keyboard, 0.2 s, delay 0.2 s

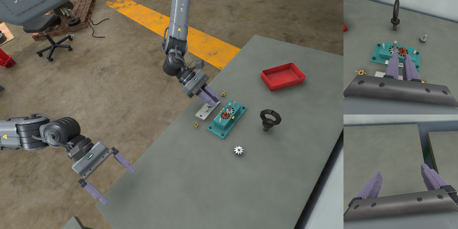R -254 502 158, 59 62 -52, -58 -12 -80, 94. L 51 565 462, 65 54 -53, -63 0 -77, 16. Base. Camera 1456, -16 79 59, 98 20 0

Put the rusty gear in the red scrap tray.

L> d10 r4 s13 q1
